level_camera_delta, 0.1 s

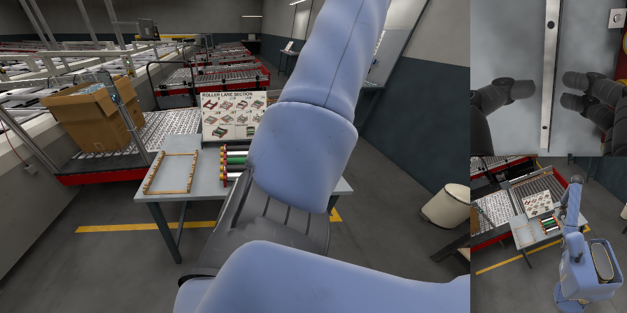R 261 609 757, -2 100 1, -100 -2 6, 31, tips 0 -27 158, 15 25 160, -15 26 160. Base. Head -74 37. Camera 653, 0 60 80, 100 0 0

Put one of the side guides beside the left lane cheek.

R500517511499499503501t500499500i500500500m500500500 B500500500 E500500
